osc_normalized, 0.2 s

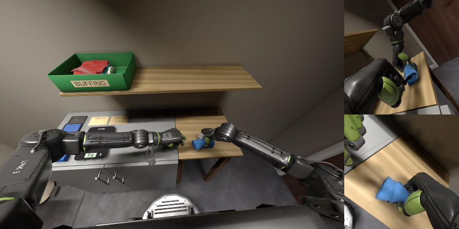R 404 -216 833, -19 4 -98, 98 11 -18, 6, tips 15 32 124, 16 61 125, 7 45 63, -11 43 56, -22 42 51. L 383 -81 887, 10 -50 -86, -16 85 -51, 0, tips 21 -45 81, 17 -48 124, 6 -43 74, -10 -40 66, -22 -39 60. Base. Camera 101 -7 1441, 66 -5 -75, -8 -100 0

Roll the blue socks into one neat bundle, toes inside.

[0.010, 0.001, -0.002, -0.029, 0.189, 0.000, 1.00, 0.000, 0.000, 0.000, 0.000, 0.000, 0.000, 0.000, 0.000, 0.000, 0.000, 0.000, 0.000, 0.000, 0.000, 0.000, 0.013, -0.058, 0.014, -0.060, -0.010, -0.001, 1.00, 0.000, 0.000, 0.000, 0.000, 0.000, 0.000, 0.000, 0.000, 0.000, 0.000, 0.000, 0.000, 0.000, 0.000, 0.000, 0.000, 0.000, 0.000]
